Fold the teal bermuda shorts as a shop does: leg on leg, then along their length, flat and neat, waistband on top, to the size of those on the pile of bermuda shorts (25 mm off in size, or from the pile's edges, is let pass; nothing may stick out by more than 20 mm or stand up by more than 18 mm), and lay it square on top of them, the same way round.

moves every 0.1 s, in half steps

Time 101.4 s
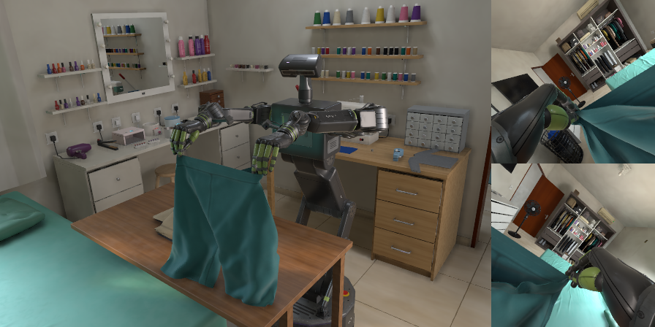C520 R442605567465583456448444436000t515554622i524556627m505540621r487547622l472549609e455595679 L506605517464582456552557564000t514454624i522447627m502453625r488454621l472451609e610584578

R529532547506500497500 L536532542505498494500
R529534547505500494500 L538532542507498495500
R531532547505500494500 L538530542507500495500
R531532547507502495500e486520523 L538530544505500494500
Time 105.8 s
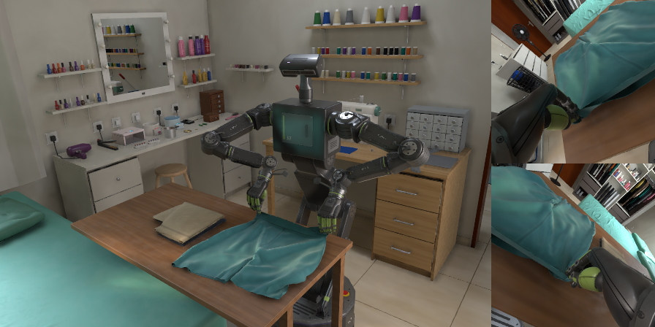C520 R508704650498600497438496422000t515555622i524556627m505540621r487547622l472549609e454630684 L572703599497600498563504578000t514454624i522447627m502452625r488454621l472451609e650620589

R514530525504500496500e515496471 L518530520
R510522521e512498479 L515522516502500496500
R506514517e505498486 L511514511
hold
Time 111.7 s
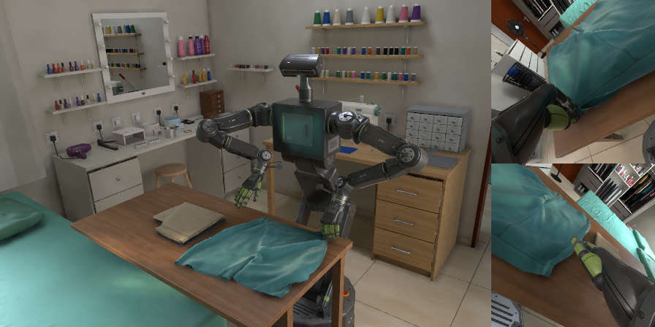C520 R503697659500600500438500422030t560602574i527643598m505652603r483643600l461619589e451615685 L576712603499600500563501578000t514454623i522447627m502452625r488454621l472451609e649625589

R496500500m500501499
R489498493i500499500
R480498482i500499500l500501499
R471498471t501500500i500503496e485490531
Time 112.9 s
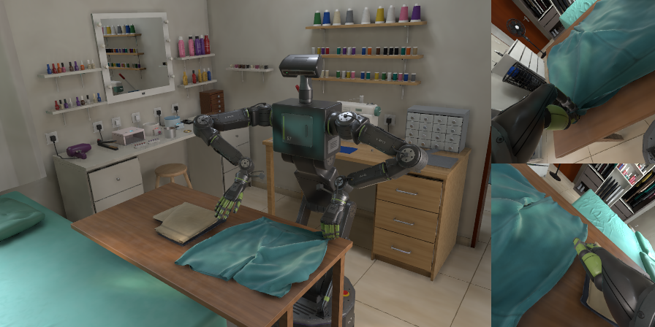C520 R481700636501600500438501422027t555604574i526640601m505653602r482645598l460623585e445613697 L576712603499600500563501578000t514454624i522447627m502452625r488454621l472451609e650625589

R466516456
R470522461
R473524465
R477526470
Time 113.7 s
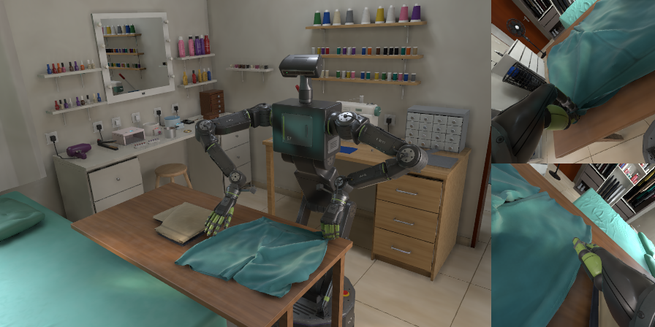C520 R472711623501600500438501422028t556604574i526641601m505653602r482645598l460623585e448618692 L576712603499600500563501578000t514454624i522447627m502452625r488454621l472451609e650625589

R500524502
R500524502i500499500
R502524502i500503496
R500522502
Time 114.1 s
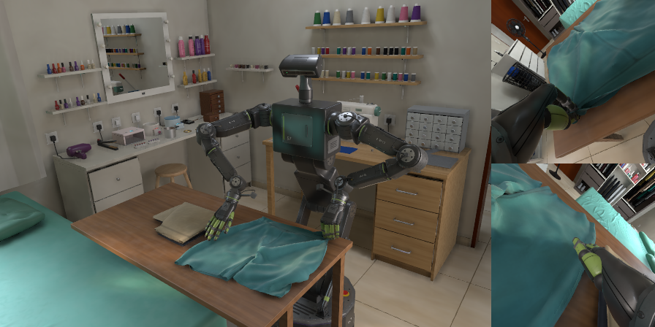C520 R472716623501600500438500422027t556604574i526639603m505653602r482645598l460623585e449622691 L576712603499600500563501578000t514454624i522447627m502452625r488454621l472451609e650625589

R500520502
R500516502
R500512502
R500508502i500499500
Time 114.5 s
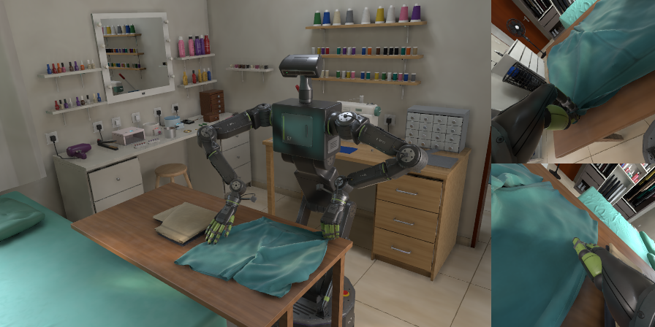C520 R472720622501600500438500422028t556604574i526641601m505653602r482645598l460623585e450625690 L576712603499600500563501578000t514454624i522447627m502452625r488454621l472451609e650625589

Ri501503496m500500501
R500504504502500500500i500500499
Ri501504494
Ri501501498m499498502
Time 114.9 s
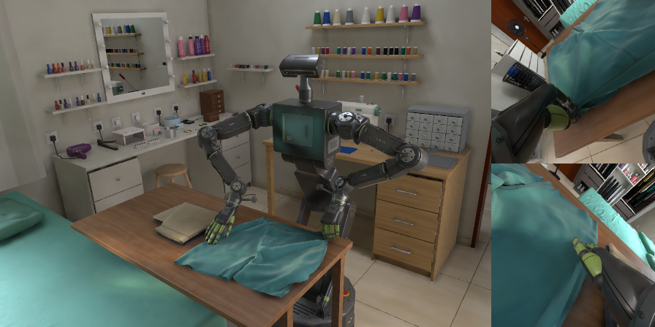C520 R472721622499600499438499422029t556604574i526641600m505655600r482645598l460623585e450625690 L576712603499600500563501578000t514454624i522447627m502452625r488454621l472451609e650625589

Ri501504493m499498503
Ri501501496m499497503
R502496504
R505488507i500502497
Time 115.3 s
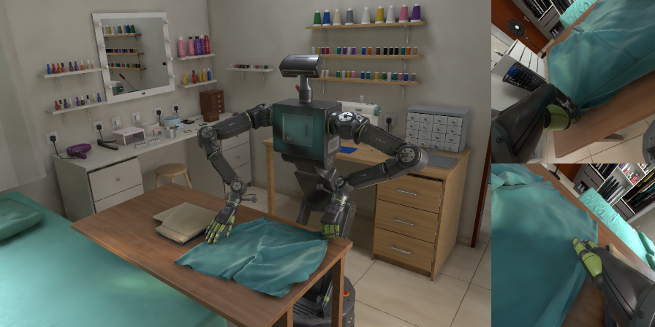C520 R472720623500600500438499422029t556604574i527642597m504654601r482645598l460623585e450625690 L576712603499600500563501578000t514454624i522447627m502452625r488454621l472451609e650625589

R509476511i500501499m499497504
R511462515
R514452520m501500500
R520446524m501501498e491464509
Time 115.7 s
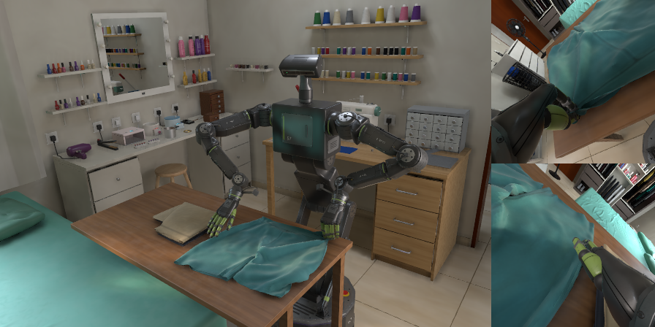C520 R475712626500600500438500422029t556604574i527643596m504652604r482645598l460623585e448621692 L576712603499600500563501578000t514454624i522447627m502452625r488454621l472451609e650625589

R526446521
R532448517
R541452512
R550454505
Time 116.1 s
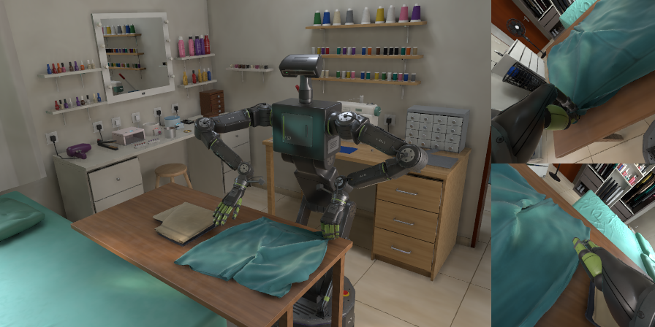C520 R482702629500600500437500422029t556604574i527643596m504653602r482645598l460623585e447615693 L576712603499600500563501578000t514454624i522447627m502452625r488454621l472451609e650625589

R552458501
R550464499
R542474498
R530482501
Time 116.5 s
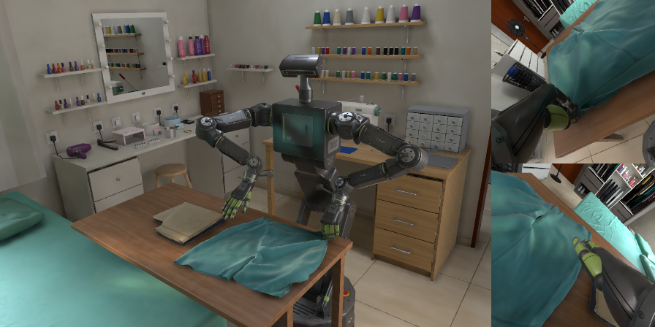C520 R492695629500600500438500422029t556604574i527643596m504653602r482645598l460623585e450613687 L576712603499600500563501578000t514454624i522447627m502452625r488454621l472451609e650625589

R516490502
hold
R500498502
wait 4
L500500502t506466481i497524489m503508495r499497501l500498500
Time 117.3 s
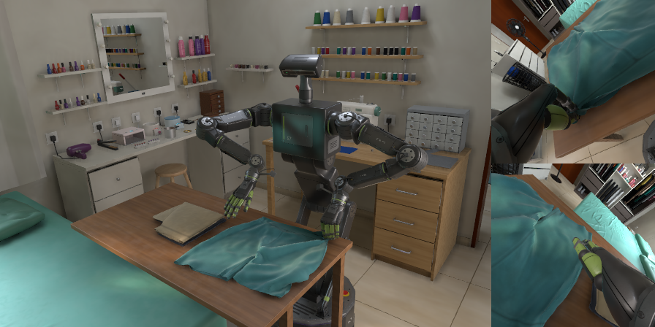C520 R493694629500600500438500422029t556604574i527643596m504653602r482645598l460623585e450612685 L576712603499600500563501578000t514454624i522447627m502452625r488454621l472451609e650625589

Lt503488493i498507496m501496499r498485503l498490502
L502498502t501517501i499485500m500478501r498476502l498478501
Lt501526501i499478500m500473501r500477500l501472500
Lt501535501i499478498m501477500
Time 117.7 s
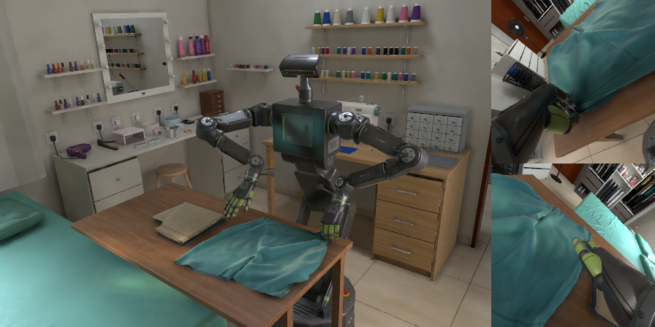C520 R493694629500600500438500422029t556604574i527643596m504653602r482645598l460623585e450612685 L576712603499600500563501578015t515465624i521436626m503435626r486433624l470431611e650625589

Lt500521500i499480497m502482498r502491498l502491499
Lt500509500i499486497m501487498r501494499l501496499
Lt500501500m500492499
Li500499500m500497500
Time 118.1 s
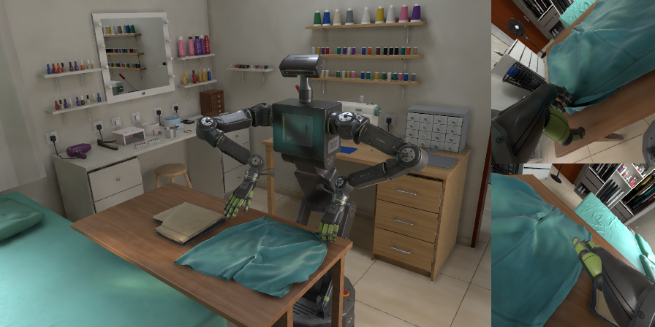C520 R493694629500600500438500422029t556604574i527643596m504653602r482645598l460623585e450612685 L576712603499600500563501578055t515485624i520415623m505416624r487423622l473420609e650625589

L500496502t500499500i501506502m500501501r500499500
Li501507502m500502501
L500494502m499503501
Lm499503501
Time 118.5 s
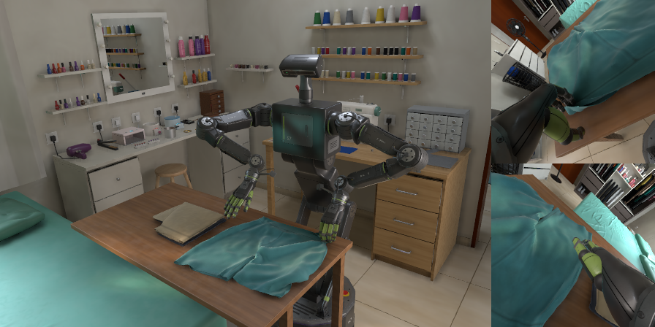C520 R493694629500600500438500422029t556604574i527643596m504653602r482645598l460623585e450612685 L576712603499600500563501578050t515484624i521421625m505418625r487422622l473419609e650625589

Lm499503501
Li500501500m500503500
Lm500503500
hold
Lm500501500
hold
L498498502
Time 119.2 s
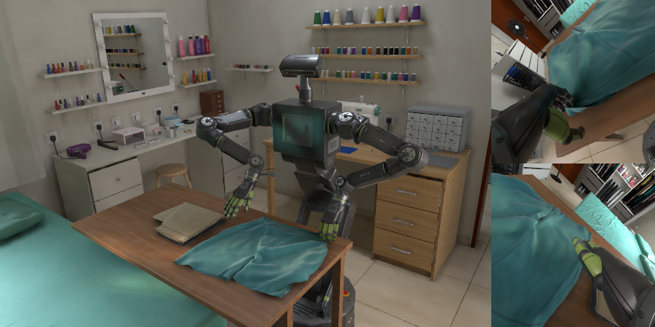C520 R493694629500600500438500422029t556604574i527643596m504653602r482645598l460623585e450612685 L576711603499600500563501578047t515484624i521422625m504423625r487422622l473419609e650625589

L496496502
hold
hold
hold
Rt505497502i499498504m500499501
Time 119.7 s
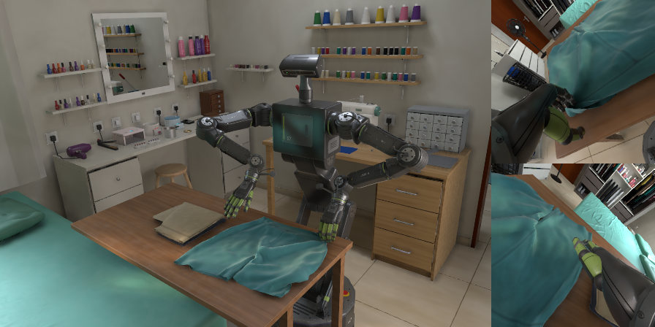C520 R493694629500600500438500422029t556604574i527643596m504653602r482645598l460623585e450612685 L575711603499600500563501578047t515484624i521422625m504423625r487422622l473419609e650625589

Rt520476515i498490512m500491508r501497503l500500501
Rt519446534i496475522m500476518r503486512l502497505
Rt493420545i495467523m499470518r504480516l506493509
Rt448409536m499469514r504471518l509486513
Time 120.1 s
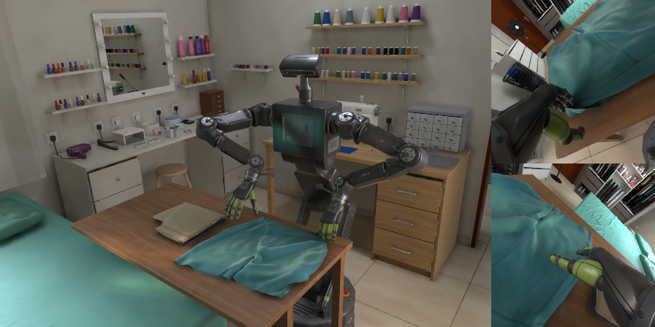C520 R493694629500600500438500422065t569541614i522616620m504626620r485629611l464618591e450612685 L575711603499600500563501578047t515484624i521422625m504423625r487422622l473419609e650625589

Rt442433518i498485507m500479507r502481511l509485512
Rt462462501m500485503r502483507
Rt488485497r501491503l503495504
Rt493494498l502497502
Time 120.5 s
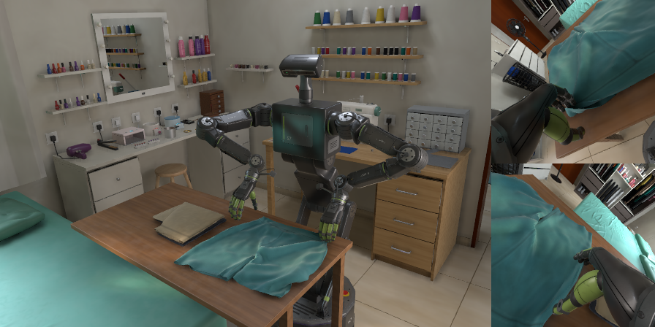C520 R493694629500600500438500422096t521489623i521606624m504607625r488608621l471605602e450612685 L575711603499600500563501578047t515484624i521422625m504423625r487422622l473419609e650625589

hold
Rl501500500
Rl500501500
hold
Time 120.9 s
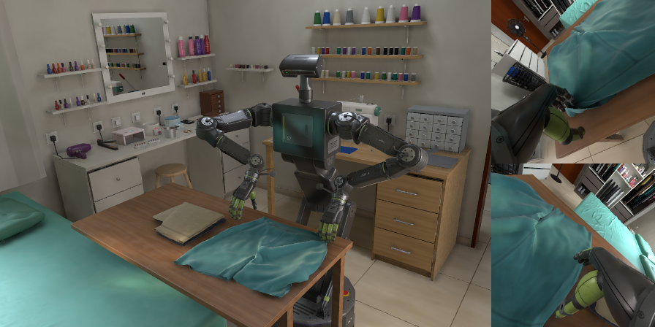C520 R493694629500600500438500422096t515488623i521606624m504607625r488607621l472605602e450612685 L575711603499600500563501578047t515484624i521422625m504423625r487422622l473419609e650625589

hold
hold
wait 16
R498496500t500509502i500493502m500494501r500495500l500496502 L500496502502500498500t500502500i500498500m500497500r500497500l500498500
R496494500t500518501i500483501m500487500r500488500l500491505 L500492502502498496500
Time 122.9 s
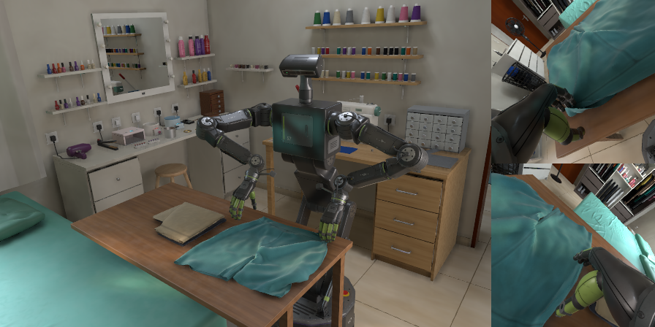C520 R493694628500600500438500422096t515492624i521602625m504604625r488604621l473600605e450612685 L576711603500600501563499578049t515485624i521421625m504421625r487421622l473418609e650625589

R492490497t500516501i500484501m500488500r500488500l500490505 L498484502504498496500i500498500
R488488495t500512500i500489500m500489500r500488500l500489504 L498480502507498495500
R483484490t500511500i500489500m500488500r500488500l500490502 L498474498509496493500
R481480488t500507500i500495500m500488500r500488500l500495501 L496468496511496491500
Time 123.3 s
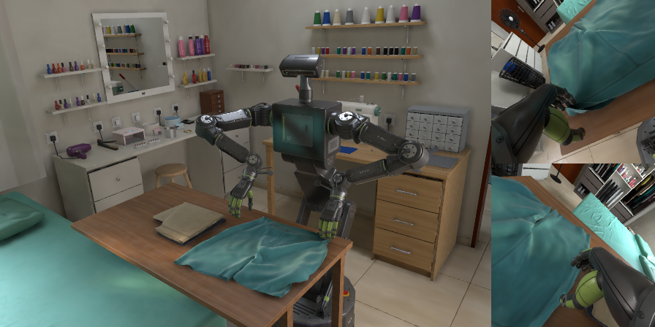C520 R490692626500600500438500422061t515510624i521584626m504587625r488587621l473584611e450610686 L575707603504600506561492579051t515486624i521420625m504420625r487419622l473418609e650623589

R477478486t500506500i500496500m500494500r500495500l499500499 L494462495513496491500
R476476483500502500500i500497500m500495500r500496500l499503498 L495460493513496491500
R474474483500506500500t500507500i500495500m500499500l499500498 L495460491511492491500
R474472483498510500500t500501500i500498500m500498500l499504498 L493458489507488495500
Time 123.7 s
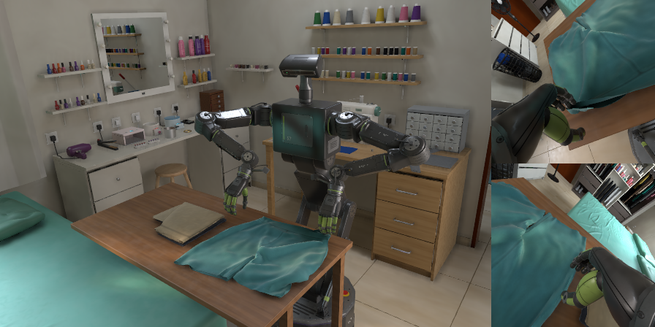C520 R486687623500600501436501423052t515514624i521580626m504582625r488582621l473583611e449606688 L575700601510598514557482580051t515486624i521420625m504420625r487419622l473418609e651618589

R472470481498516500500t500510499i500495499m500497499r500499500l500500498 L484456478500484500500
R470468481500522500500t500497500i500501500m500499500l500500499 L477454468496482502500
R468468479500524500500 L468452457494480501500e476486481
R468468477500524500500 L461450446494478503500e468482479
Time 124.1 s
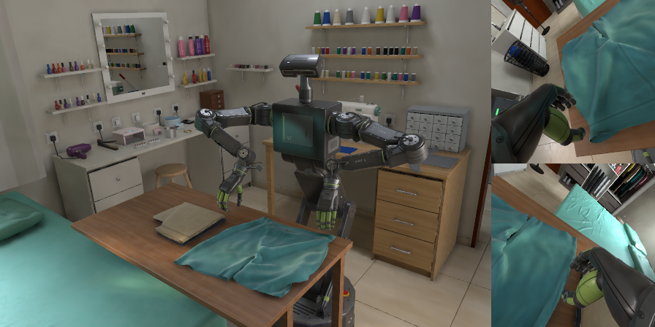C520 R479680617500600500424500435050t515515624i521580625m504580625r488581621l473583609e449603687 L569689592507599514544484588051t515486624i521420625m504420625r487419622l473418609e649616587

R466468477500524500500 L456450439494478503500
R468468479500524500500 L456452437494478503500
R468468481500524500500 L454454437494478503500
R468470481498524500500 L456456437494480503500
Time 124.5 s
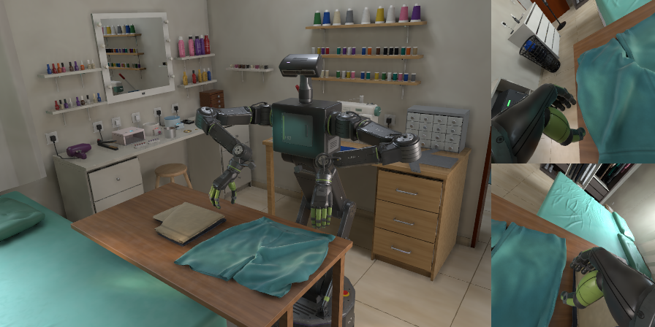C520 R472674612501600500414501450052t515513624i521580626m504581625r488581621l473583609e451600685 L559680578503599510530489595051t515486624i521420625m504420625r487419622l473418609e641613582

R466472482498524500500 L458458441494478503500
R466474482496526500500 L461462446493474505500
R467476485494526499500 L463466448493470505500e456484481
R467478487492526499500e507490491 L463468446493470507500
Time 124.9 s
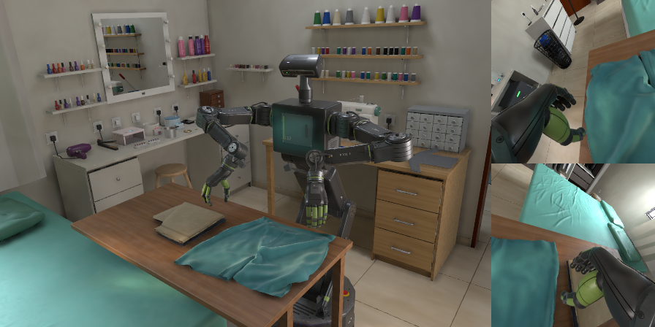C520 R464669607501600497406500467052t515513624i521580626m504581625r488581621l473583609e452599683 L551672565498600506510494599051t515486624i521420625m504420625r487419622l473418609e632610578

R465478486492526499500e507494489 L463466446493470507500
R465478486492526499500e505496492 L463468448495468508500
R465482488494526499500 L463472448495470506500
R465482490494526499500 L463472448495470506500
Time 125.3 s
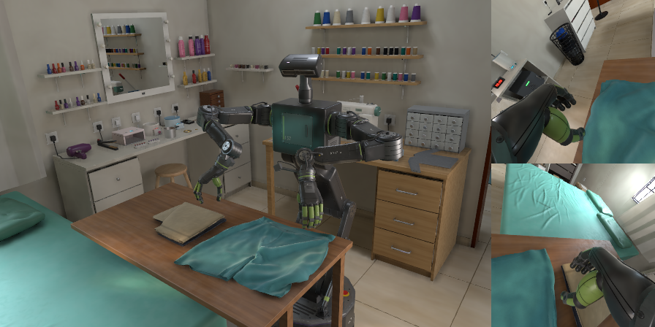C520 R457665604501600492401500486052t515513624i521580626m504581625r488581621l473583609e453598681 L543666552492600502488497599051t515486624i521420625m504420625r487419622l473418609e622608576

R465482490492524499500 L463474448495470508500
R467484493492524499500 L467478452493472507500
R472488495494520499500 L472482461495476506500
R478490498496516500500 L477484470496482504500
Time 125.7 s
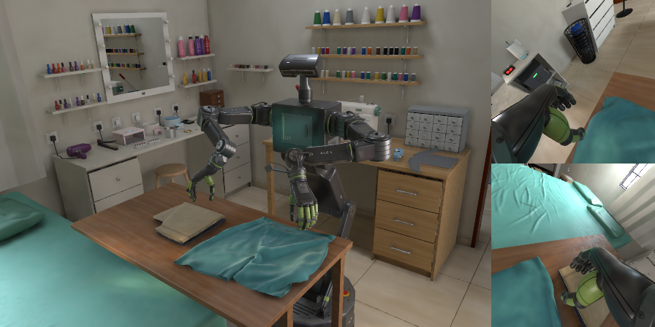C520 R450663601500599487400500502052t515513624i521580626m504581625r488581621l473583609e454598680 L536662542488599497469499595051t515486624i521420625m504420625r487419622l473418609e612608574

R486492499498510500500 L484488478498488502500
R492494499498506500500 L489492487498492502500
R496496502498504500500 L494496495498496502500
L500498500
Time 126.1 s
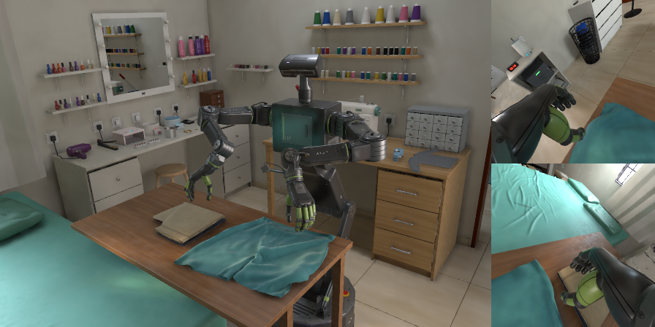C520 R448662601500599486400501506052t515513624i521580626m504581625r488581621l473583609e455598679 L534661539487599495464500593051t515486624i521420625m504420625r487419622l473418609e608608574

hold
hold
R500500502
R500506502e502510496 L500504502e494504499
R500518502e502522496 L500518502e494518499
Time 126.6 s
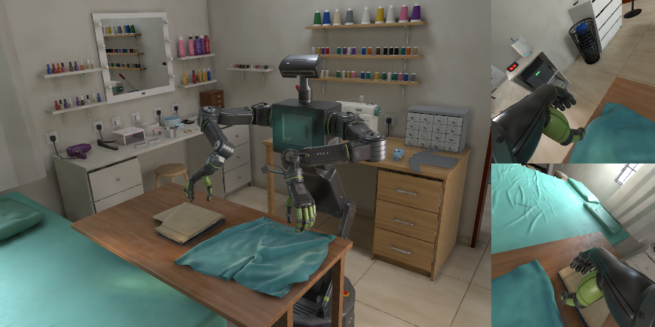C520 R448663601500599486400501507052t515513624i521580626m504581625r488581621l473583609e455598679 L534663539487599495464500593051t515486624i521420625m504420625r487419622l473418609e608608574

R500532504e500536498 L500532504e496536500
R502542504e500544496 L502542504e496542500
R502546502e502544496 L500544502e496542500
R500544502e502544496 L500544502e496544500
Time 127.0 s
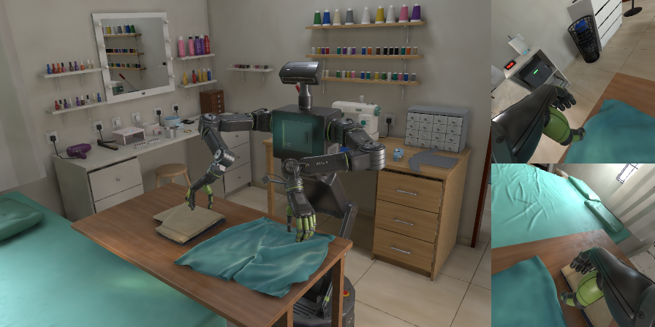C520 R448673601500599486400501507052t515513624i521580626m504581625r488581621l473583609e455607679 L534672539487599495464500593051t515486624i521420625m504420625r487419622l473418609e608616574

R500542502e502546498 L500542502e496546500
R500540502e500548500 L502540504e496546500
R500538502e502544498 L502538502e496544500
R500540504e500544498 L500538502e496544500
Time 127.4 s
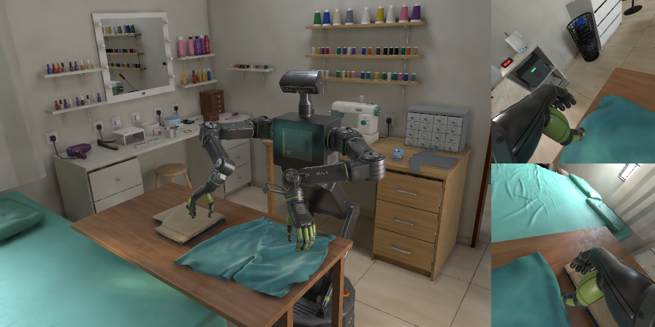C520 R448682601500599486400501507052t515513624i521580626m504581625r488581621l473583609e455616679 L534682539487599495464500593051t515486624i521420625m504420625r487419622l473418609e608626574

R500536502e502538496 L500536502e494540499
R500536502e502540498 L500536502e496540500
R500540502e502544500 L500540502e496544500
R500540504e500548500 L500538504e496544500
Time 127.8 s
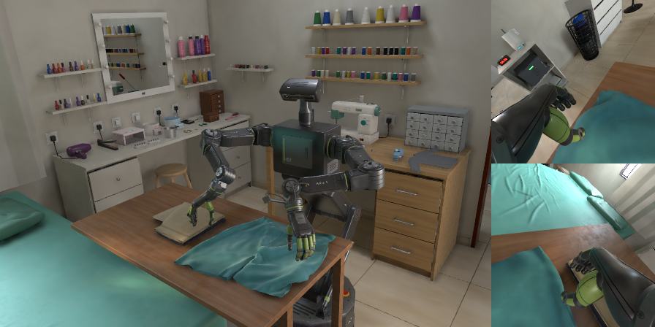C520 R448691601500599486400501507052t515513624i521580626m504581625r488581621l473583609e455625679 L534691539487599495464500593051t515486624i521420625m504420625r487419622l473418609e608635574

R500530502e500542500 L500530504e498540500
R502518502e500528500 L500516502e496526500
Re502510496
R500498502
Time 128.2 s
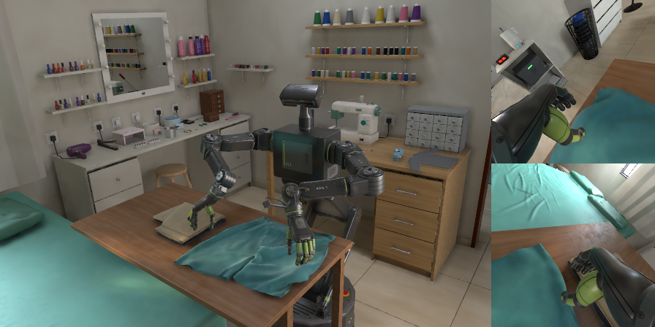C520 R448694601500599486400500507052t515513624i521580626m504581625r488581621l473583609e455631679 L534694539487599495464500593051t515486624i521420625m504420625r487419622l473418609e608640574

hold
hold
hold
R494500499t500505500i500495500m500495500r500495500l500494500 L498500496500496500500t500495500i500505500m500505500r500505500l500504500
R485500492 L495500489500494500500
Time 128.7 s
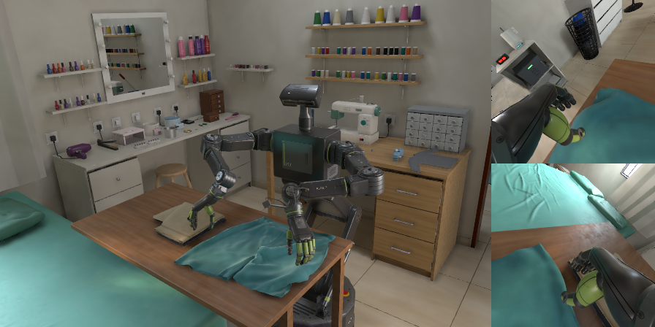C520 R448694600500599486400501507050t515514624i521579626m504580625r488580622l473582609e455631679 L534694538487599494463500593050t515485624i521421625m504421625r487420622l473418609e608641574

R474500483i500495500m500495500r500495500l500495500 L488500479500492500500t500499500i500501500m500502500r500505500l500505500
R466502477t500501500i500499500m500499500r500496500l500498500 L485500472500490500500t500490499i500504500m500502500
R459504470t500509498i500495499m500498499 L481504464500486500500t500501500i500501500m500501500l500501500
R453506467498500502500t500502500i500499500m500498500 L478510460500482500500t501490498i500506499m500504499
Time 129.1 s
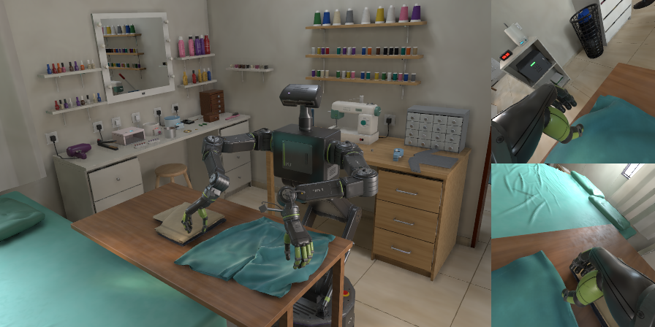C520 R441695595500599486400501507040t515519624i521574625m504575625r488574622l472576609e457632675 L531695532487599494456500590038t515478624i521426625m504425625r487425622l473423609e601641574

R453510469t500509499i500494499m500497500 L478514460500480500500t500503501i500499500m500501500
R459514472t500497501i500501501m500499501 L480514464500480500500i500499500
R465514472i500501500 L483516468500480500500e443506510
R470518477498500502500m500501500 L484520474498482500500t500502500
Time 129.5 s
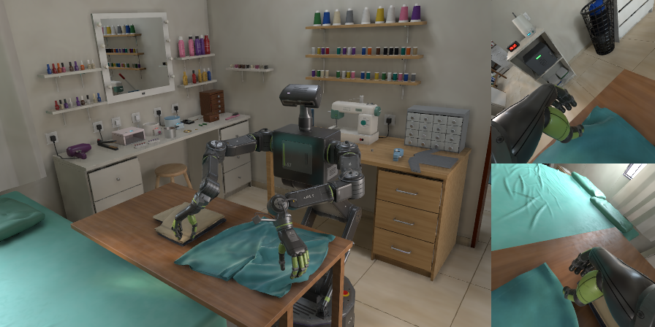C520 R432698588499599486400500507036t515522624i521572626m504573626r488574622l472576609e461637670 L526699523489599493443499582040t515481625i521426625m504426625r487425622l473423609e590643576

R476522480 L484522478498484500500
R481526484 L485526484500488500500
R487528487498500500500 L489528489
R493530491 L495528493
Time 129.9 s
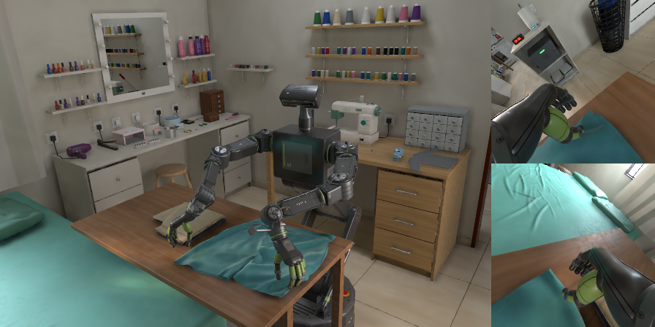C520 R427704583499599485400500507038t515520624i521573625m504574625r488574622l472576609e466642665 L523704519489599492437500577041t515481624i521426625m504426625r487425622l473423609e581647578

R496524496 L498524496
R500518500 L498514500
L498506502
hold
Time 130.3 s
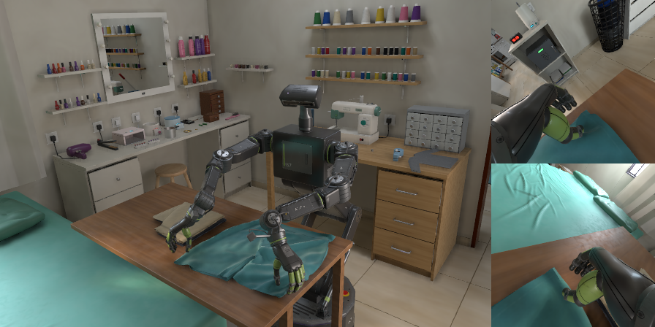C520 R427708582499599485400500507038t515520624i521573625m504574625r488574622l472576609e468645663 L522708518489599492437500577041t515481624i521426625m504426625r487425622l473423609e579649579

R500498504
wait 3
L502496502
L504496502
hold
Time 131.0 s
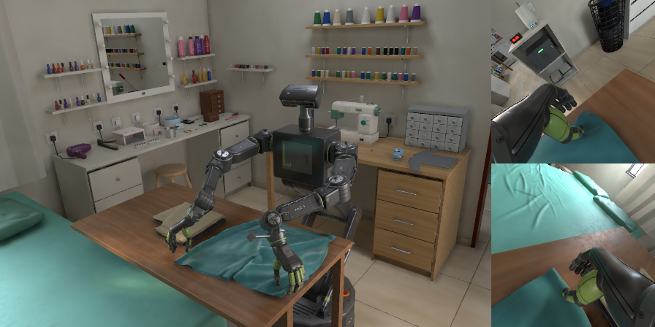C520 R427709582499599484400500507038t515520624i521573625m504574625r488574622l472576609e468645663 L523708518489599492437500577041t515481624i521426625m504426625r487425622l473423609e579649579

hold
hold
R500500502 L502500502
R500506502 L502506500
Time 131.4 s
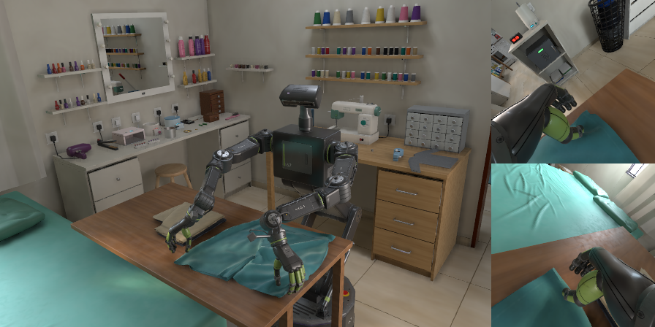C520 R426709582499599484400500507038t515520624i521573625m504574625r488574622l472576609e468646663 L523709518489599492437500577041t515481624i521426625m504426625r487425622l473423609e579649579

R502510500 L504510498
R502512500 L504514498
R500514502 L502514500
R502514502 L500514504
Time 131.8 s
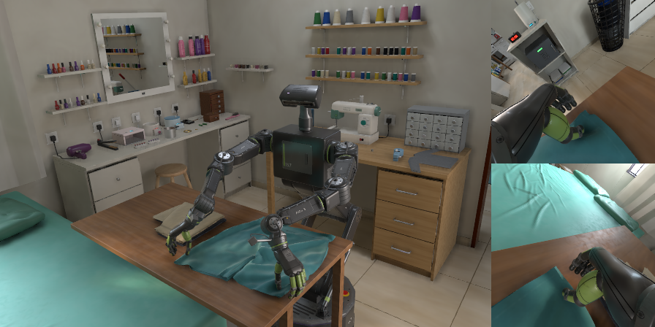C520 R426712582499599485400500507038t515520624i521573625m504574625r488574622l472576609e469648662 L523712517489599492437500577041t515481624i521426625m504426625r487425622l473423609e579651579

R502512504 L500512504
R500508504 L500508504
L500502504
hold
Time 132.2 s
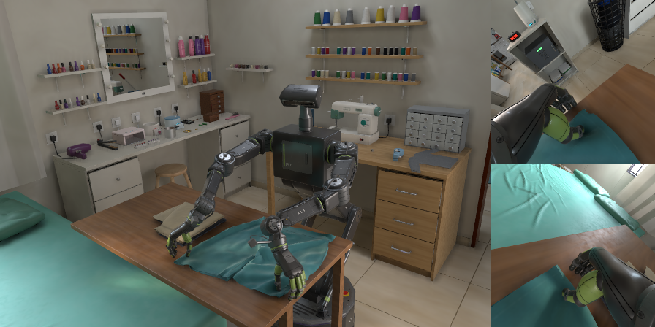C520 R426714582499599484400500507038t515520624i521573625m504573625r488574622l472576609e470649661 L523714517489599491437500577041t515481624i521426625m504426625r487425622l473423609e579652579

hold
Rt500506500i500496500m500496500r500495500l500495500 Lt500495500i500504500m500505500r500506500l500504500
L500502504
Ri500496500m500496500r500495500l500495500 Lt500495500i500504500r500506500l500504500
Rt499505500i500496500m500496500r500495500l500495500 Lt500496500i500504500m500504500r500506500l500505500
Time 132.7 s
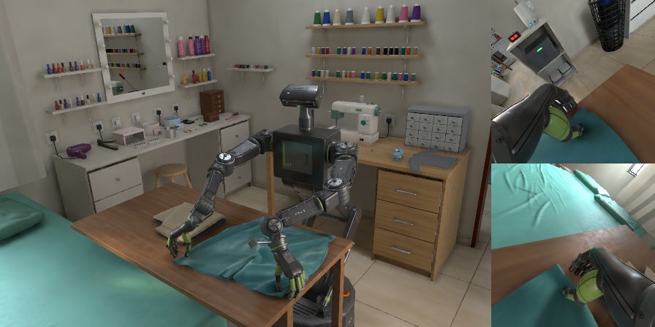C520 R426714582499599484400500507031t516524625i521569625m504570625r488569622l472572609e470649661 L523714517490599491437500577033t515477624i521429625m504430625r487431622l473427609e578652579

Rt499505500i500496500m500496500r500495500l500495500 Lt500496500i500504500m500504500r500506500l500505500
Rt499505499i500496500m500496500r500495500l500495500 Lt500496500i500504500m500504500r500506500l500505500
Rt500506499i500496500m500496500r500495500l500495500 Lt500495500i500504500m500504500r500506500l500505500
Ri500496500m500496500r500495500l500495500 Lt500495500i500504500m500504500r500506500l500505500
